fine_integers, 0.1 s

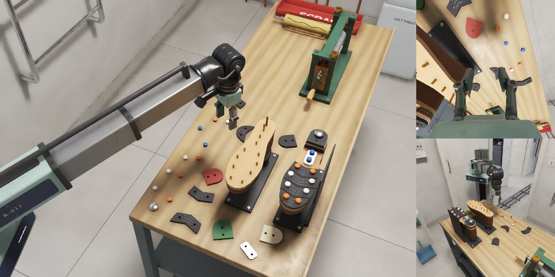R 653 558 190, 0 -1 -100, -68 73 0, 52. Base. Camera 740 -410 1210, -10 65 -75, 99 13 -1
65336,55797,18972,11456,-29207,72,5177,0,0,0

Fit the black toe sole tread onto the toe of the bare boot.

67403,61631,13500,14482,-27926,-4,5179,-12,9,-2
